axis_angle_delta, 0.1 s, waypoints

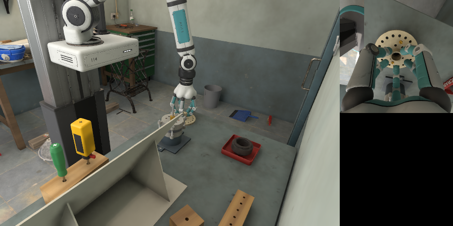R 417 239 893, 0 0 -100, 80 -60 0, 41, tips 0 -29 147, 27 -9 146, 17 23 146, -17 23 146, -27 -8 146. Base. Camera 852 -571 1408, -46 73 -50, 83 55 4

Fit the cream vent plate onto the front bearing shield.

position: 0.0 0.0 -1.6; rotation: 0.26 -0.32 -0.91 0.5; gripper: 2.3; thumb: 0.0 1.0 -0.4; index: -1.3 0.4 -0.5; middle: -0.8 -1.1 -0.5; ring: 0.8 -1.0 -0.5; little: 1.3 0.4 -0.5
base: 0.0 0.0 0.0
